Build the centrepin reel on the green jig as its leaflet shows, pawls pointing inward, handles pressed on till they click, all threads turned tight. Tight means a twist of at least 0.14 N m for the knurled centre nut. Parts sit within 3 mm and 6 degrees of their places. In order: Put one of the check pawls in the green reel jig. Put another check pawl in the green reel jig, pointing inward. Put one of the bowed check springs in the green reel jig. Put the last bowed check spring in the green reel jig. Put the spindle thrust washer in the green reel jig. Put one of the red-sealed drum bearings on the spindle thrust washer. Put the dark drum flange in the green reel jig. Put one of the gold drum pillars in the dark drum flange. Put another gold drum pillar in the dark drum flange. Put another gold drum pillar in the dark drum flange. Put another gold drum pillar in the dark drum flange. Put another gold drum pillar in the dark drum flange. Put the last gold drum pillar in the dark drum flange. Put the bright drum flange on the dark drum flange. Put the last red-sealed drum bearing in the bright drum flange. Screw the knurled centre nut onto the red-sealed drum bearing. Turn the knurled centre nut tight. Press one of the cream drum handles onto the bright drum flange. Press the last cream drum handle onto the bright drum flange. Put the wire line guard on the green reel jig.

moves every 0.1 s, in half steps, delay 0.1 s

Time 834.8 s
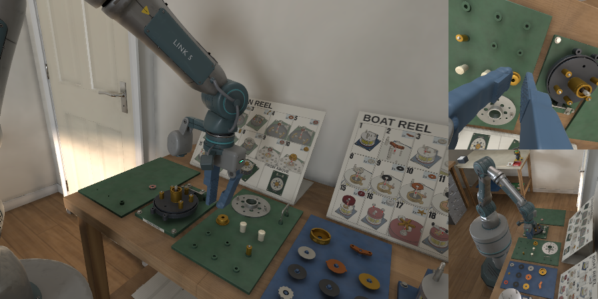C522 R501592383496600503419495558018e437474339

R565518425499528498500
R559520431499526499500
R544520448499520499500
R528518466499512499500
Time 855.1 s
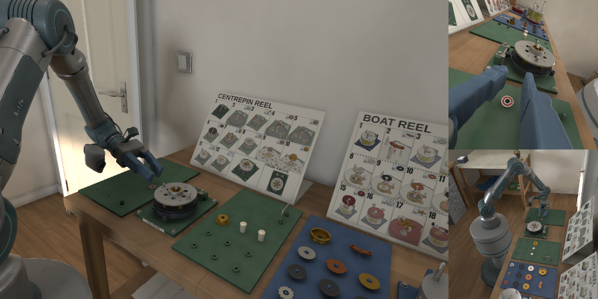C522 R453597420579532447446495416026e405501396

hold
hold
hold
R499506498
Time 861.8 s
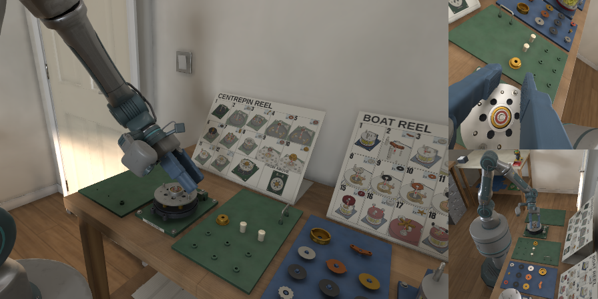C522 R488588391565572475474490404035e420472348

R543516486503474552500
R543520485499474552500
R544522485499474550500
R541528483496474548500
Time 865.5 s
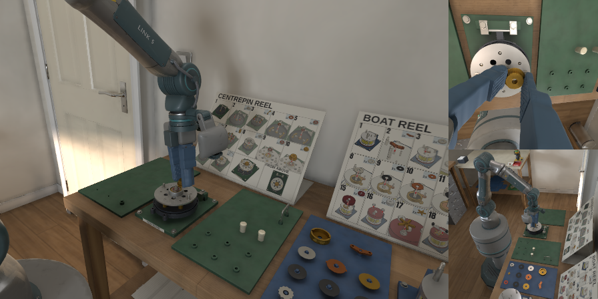C522 R482587395509599488564485425026e425471341

R482506504
hold
hold
hold
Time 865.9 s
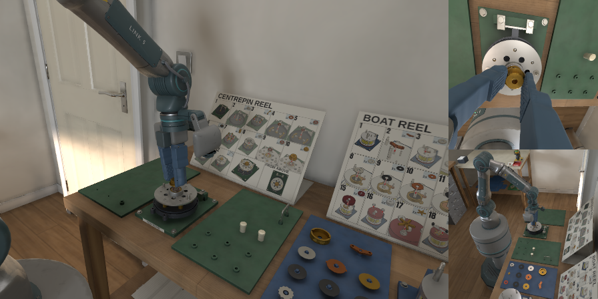C522 R477588398510599490572486432026e423471340

R499500499
R499504499
R499506499
R499504496
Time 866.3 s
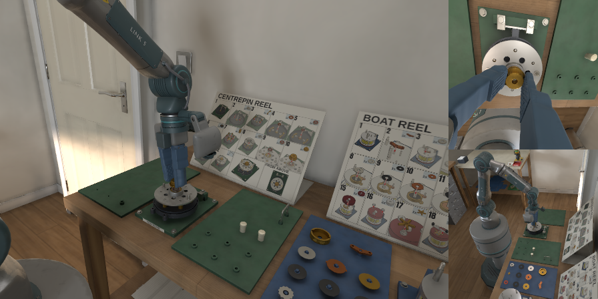C522 R476589398510599490572486432026e423471341

R499502496
R499502499
R499502499
R499502499
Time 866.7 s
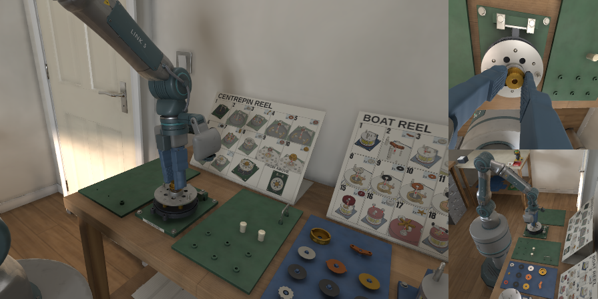C522 R476590398510599490572486432026e423471341

hold
R499500499
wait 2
R496498496500528500500
R493498493500560500500
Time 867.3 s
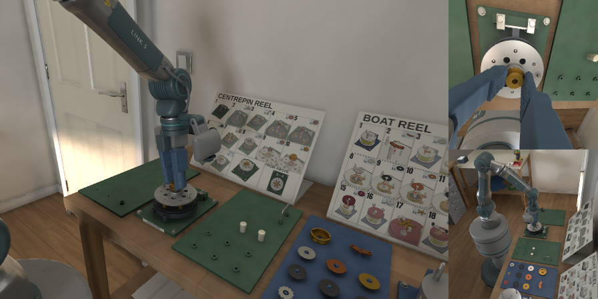C522 R476590397510599489570486430026e424471342

R488498492501588501500
R486498492502608501500
R485498495500616500500
R484498499500616500500
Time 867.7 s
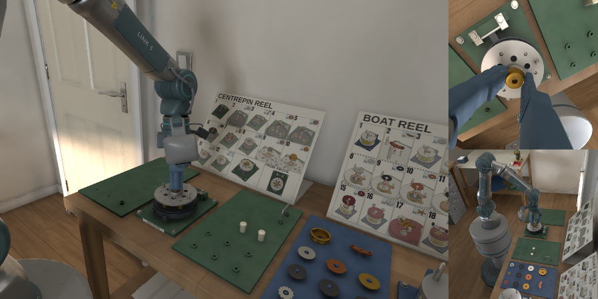C522 R474590396501599486509486401026e425472343

R484498502500616500500
R487498505500616500500
R488498508500616500500
R490498510500616500500
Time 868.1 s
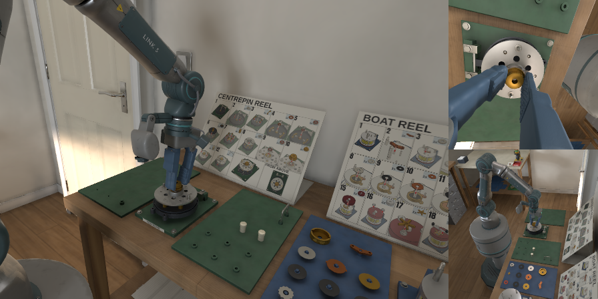C522 R471590397490599490430485430026e427472344

R494498511502616501500
R496498512502616501500
R499498512500616500500
R502498512500616500500
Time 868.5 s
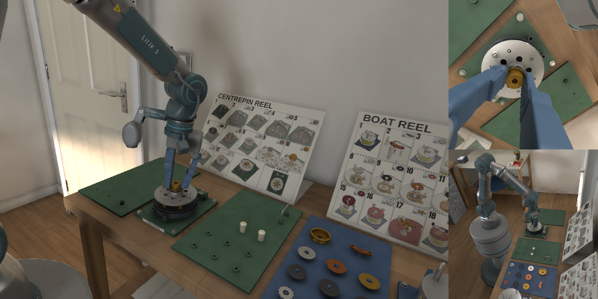C522 R470590400486599500401486499026e427472342

R506498511500616500500
R508498509500616500500
R510498507502616499500
R512498505501616498500
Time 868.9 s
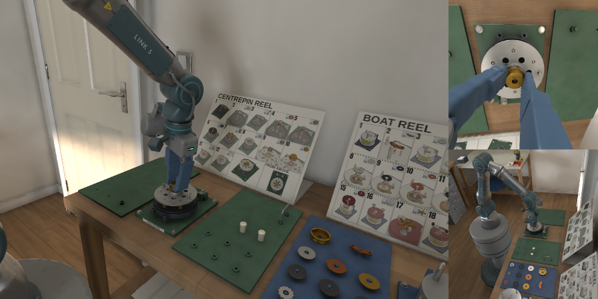C522 R472591403492599511444487582026e425471339

R513498501500616500500
R513498498502616501500
R512498495502614500500
R511498492500612500500
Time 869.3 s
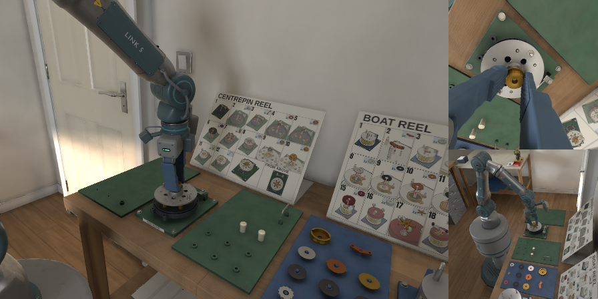C522 R475591404503599513527487595026e422470337

R509498490500610500500
R508498487502610499500
R506498486500614500500
R504498483500614500500
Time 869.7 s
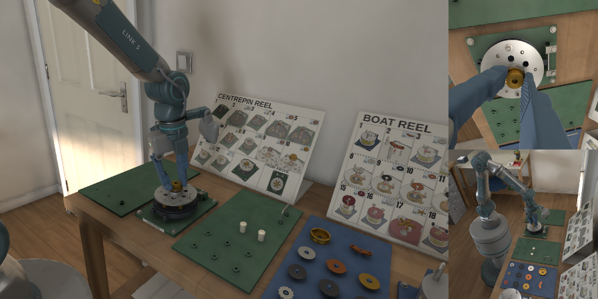C522 R477591402511599507584487553026e421470337

R501498485500598500500
R498498488500576500500
R498498492500546500500
hold
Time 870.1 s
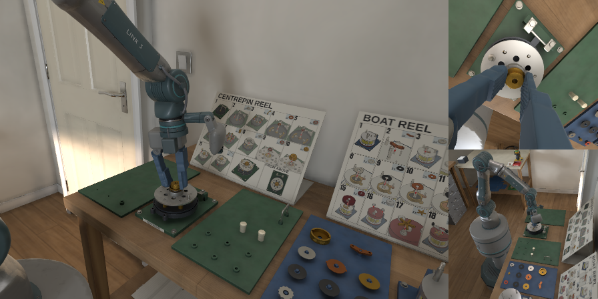C522 R477591399513599497597487480026e422471340

hold
R500498498500500498510
hold
R500498498500500500500
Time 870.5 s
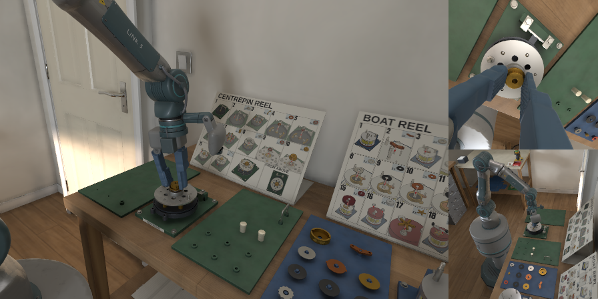C522 R477591399513599496596486477027e422471340

hold
hold
R499496496
R503496497500496500500
R503496503500460500500
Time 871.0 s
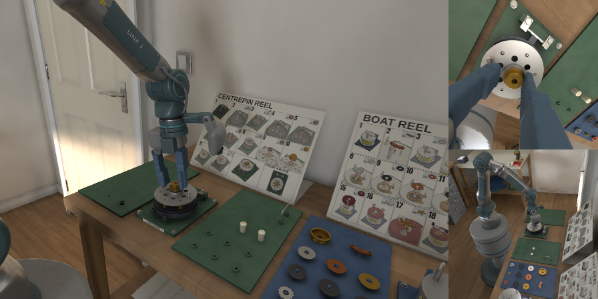C522 R477591399513599496596486477036e422471340

R500498510500414500500
R497498512500390500500
R495496514502388500500
R490496512502388501500
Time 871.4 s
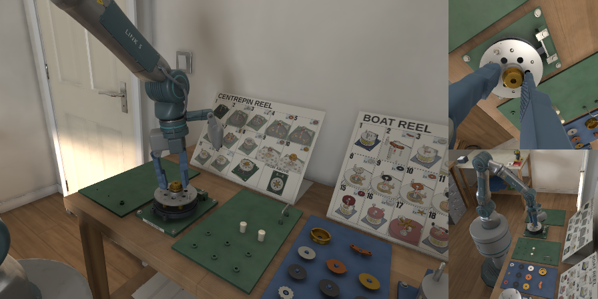C522 R478591401513599503595487529036e422470339

R488498509500388500500
R486498506500386500500
R484498505501386502500
R483496501501386502500
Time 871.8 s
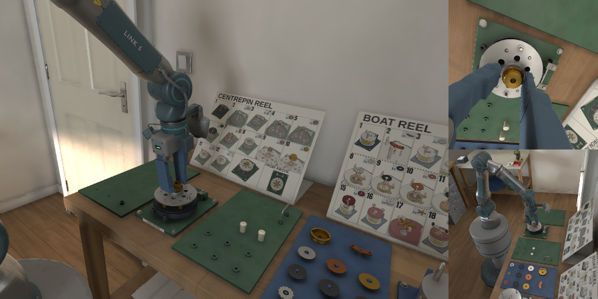C522 R476591404507599511551487585036e422470337

R481498498500384500500
R482498494500384500500
R484498490500382500500
R486498487501382503500
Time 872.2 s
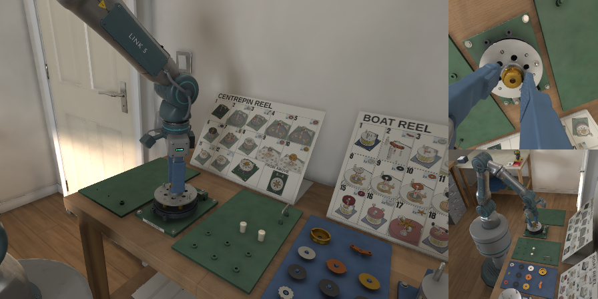C522 R472591404496599512468487594036e424471338

R488498483500382503500
R492498481500382500500
R495498480500382500500
R497498480500382500500
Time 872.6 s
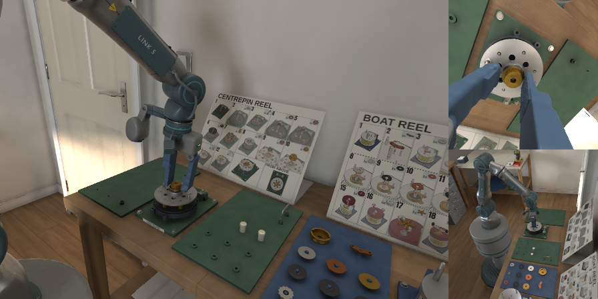C522 R470590401486599503404486524036e426472341

R504498480500382500500
R508496481498384500500
R511498485498384499500
R513498487500382500500
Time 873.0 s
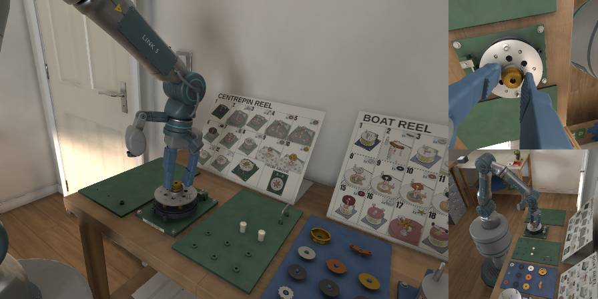C522 R470590397488599491421485441036e427472343

R514498488500382500500
R514496493500382500500
R516498498500384500500
R516498502500384498500
